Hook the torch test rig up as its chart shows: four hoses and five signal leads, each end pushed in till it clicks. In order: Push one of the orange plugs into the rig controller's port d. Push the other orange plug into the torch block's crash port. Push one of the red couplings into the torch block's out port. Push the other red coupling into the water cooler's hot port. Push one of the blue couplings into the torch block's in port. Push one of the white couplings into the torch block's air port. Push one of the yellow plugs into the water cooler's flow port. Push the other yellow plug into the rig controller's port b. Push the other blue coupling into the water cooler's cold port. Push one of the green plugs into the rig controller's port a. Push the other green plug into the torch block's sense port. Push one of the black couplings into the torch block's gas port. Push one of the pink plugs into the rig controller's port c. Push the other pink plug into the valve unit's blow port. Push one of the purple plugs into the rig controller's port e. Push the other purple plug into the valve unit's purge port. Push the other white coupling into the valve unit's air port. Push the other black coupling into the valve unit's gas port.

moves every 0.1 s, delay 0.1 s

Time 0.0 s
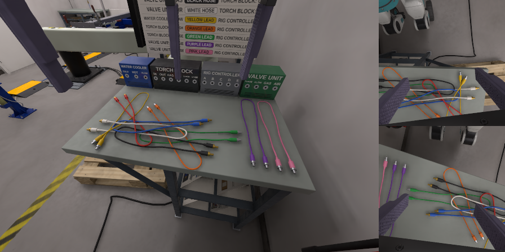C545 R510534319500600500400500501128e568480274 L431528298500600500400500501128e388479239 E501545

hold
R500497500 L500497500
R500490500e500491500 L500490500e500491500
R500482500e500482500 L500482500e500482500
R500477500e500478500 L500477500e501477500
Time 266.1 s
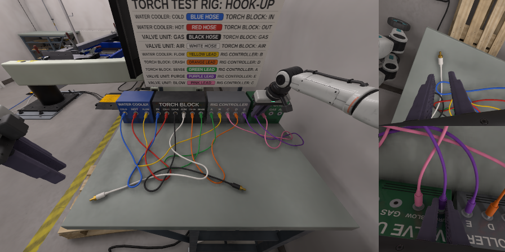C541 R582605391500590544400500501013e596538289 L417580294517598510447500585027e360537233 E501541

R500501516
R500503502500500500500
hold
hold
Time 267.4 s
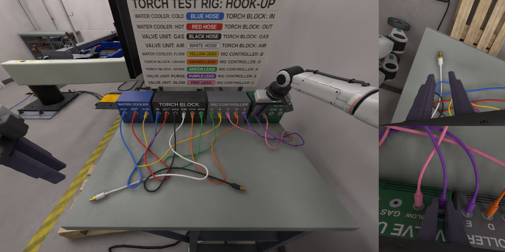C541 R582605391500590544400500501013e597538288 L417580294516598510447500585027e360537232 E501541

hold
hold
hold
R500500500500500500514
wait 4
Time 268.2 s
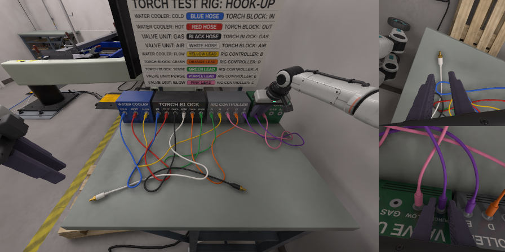C541 R582605391500590544400500501027e597538288 L417580294516598510447500585027e360537232 E501541

hold
R500499499
R500488492499500500500
R499474484
R483473476500494500500
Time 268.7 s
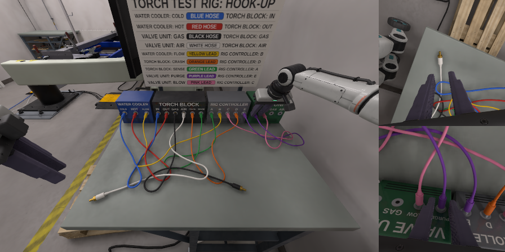C541 R582601388501590543400500501027e598537287 L417580294517598510447500585027e360537232 E501541

R463482469501487500500
R449493466501482500500e517493486
R442499466501479501500e510496492
R440502466501478501500e506500495
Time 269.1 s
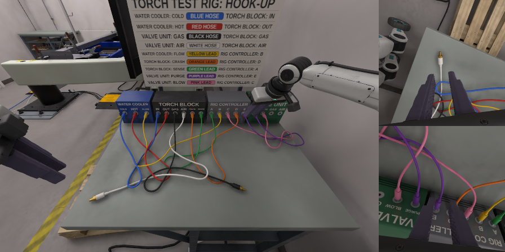C541 R565594375492589544402501480027e607532280 L417580294517598510447500585027e360537232 E501541

R439502466502478501500e502503499
R439503466501478501500e498503502
R439502466501478502500e494501505
R440503466501478502500e490502508
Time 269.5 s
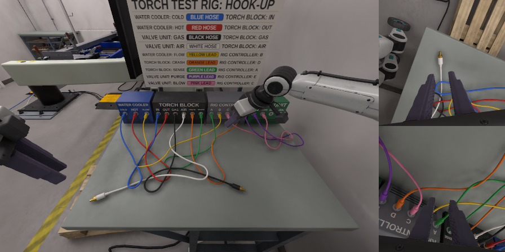C541 R536596359475588541415501447027e608533280 L417580294516598510447500585027e360537232 E501541

R440502466501478502500e489504509
R440502467501479502500e486503511
R441502467501479502500e482502513
R441502467501478502500e477502515
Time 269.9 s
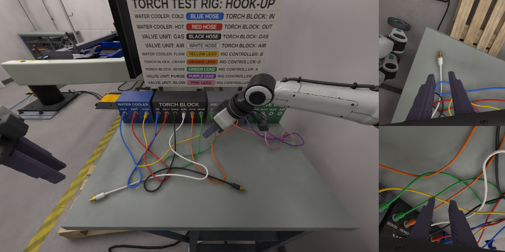C541 R513596346463586534434501425027e603533283 L417580294516598510447500585027e360537232 E501541

R440502466500478502500
R441502466500479502500
R441503467501480502500
R441504467501481503500
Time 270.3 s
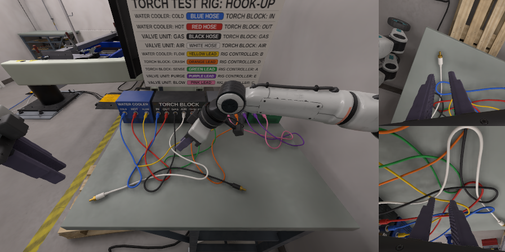C541 R487597331452585521461500408027e592535290 L417580294516598510447500585027e360537232 E501541

R441506466500482503500e460507513
R441507467500484502500e457506511
R441508467500485502500e454509509
R442510467500486502500e450512506
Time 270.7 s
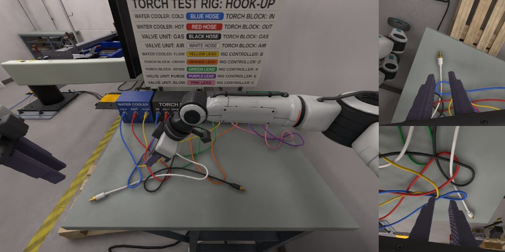C541 R458601315445584506489500401027e569540297 L417580294516598510447500585027e360537232 E501541

R443511468500487502500e450512502
R443512467500488502500e448512498
R443512468501488501500e446510494
R452510473501490501500
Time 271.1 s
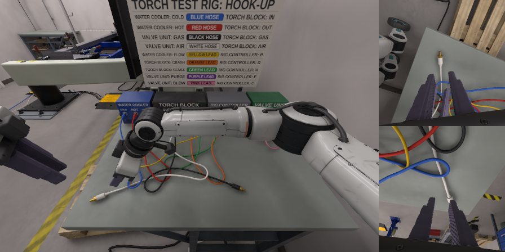C541 R436606303444583496507499400027e551544298 L417581294516598510447500585027e360537232 E501541

R465507481500493501500
R481503490
hold
R500500501501500501500
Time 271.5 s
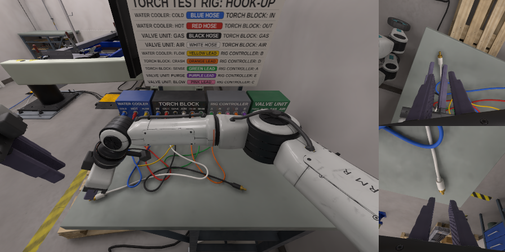C541 R423607295444582491515499401027e535546294 L417579294516598510447500585027e360537233 E501541

hold
R500502501500500500507
R500513502
R500527505500501500500
